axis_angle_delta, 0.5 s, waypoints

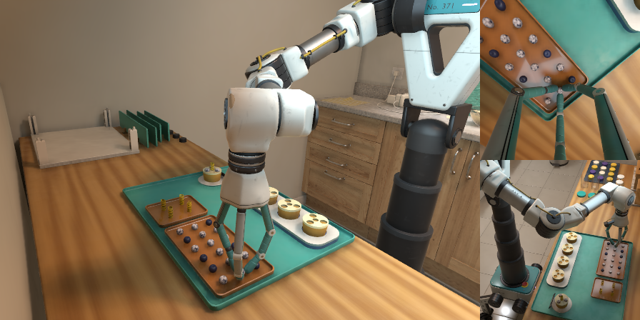R 617 -6 23, 0 0 -100, -28 96 0, 11, tips 0 -12 199, 10 6 199, -10 6 199. Base. Camera 901 370 414, -55 -76 -35, -82 57 4

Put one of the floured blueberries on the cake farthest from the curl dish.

position: -18.1 -3.3 4.6; gripper: 0.0; thumb: 0.0 0.3 -0.1; index: -0.5 -0.3 -0.2; middle: 0.5 -0.3 -0.2
base: 0.0 0.0 0.0
